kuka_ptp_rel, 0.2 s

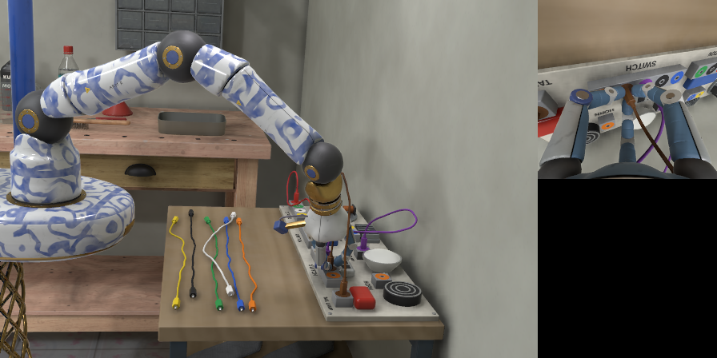R joints 10 58 -3 69 33 56 -104, 664 -16 46, 12 39 -91, 25 88 41, 13, tips 0 -12 142, 13 8 145, -13 8 145. Torso joints 530. Base. Camera 665 -1264 562, -10 96 -27, 99 13 6

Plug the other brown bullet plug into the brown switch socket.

PTP_REL {A1 0.46, A2 -1.07, A3 -0.10, A4 0.22, A5 -0.30, A6 0.95, A7 0.04}
GRIP(23.6)
SET_thumb({thumb_x 0.0, thumb_y -7.0, thumb_z 1.6})
SET_index({index_x 5.6, index_y 3.4, index_z 1.0})
SET_middle({middle_x -5.0, middle_y 2.8, middle_z 0.4})
